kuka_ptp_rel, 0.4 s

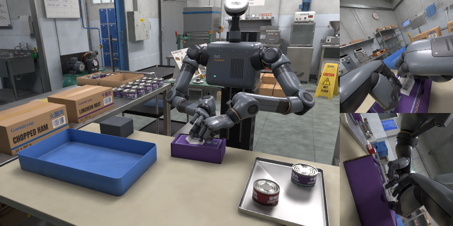R joints 31 18 -56 92 -41 -54 47, 634 40 930, 76 -21 -62, 62 54 57, 12, tips 19 33 122, 25 63 125, 6 61 124, -13 42 62. L joints 32 43 -32 101 59 -43 12, 652 91 921, 14 -41 -90, -81 47 -34, 0, tips 24 -43 81, 23 -47 124, 6 -44 75, -13 -40 67. Torso joints 634. Base. Camera 1543 489 1371, -80 -50 -32, -52 85 -2

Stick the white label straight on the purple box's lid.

R: PTP_REL {A1 -0.72, A2 0.65, A3 0.08, A4 1.21, A5 0.05, A6 -0.16, A7 -0.35}
R: GRIP(18.4)
R: SET_thumb({thumb_x -1.0, thumb_y -1.0, thumb_z 0.6})
R: SET_ring({ring_x 0.2, ring_y -1.1, ring_z 2.2})
L: PTP_REL {A1 0.17, A2 -0.09, A3 -0.05, A4 -0.41, A5 0.28, A6 0.06, A7 -0.27}
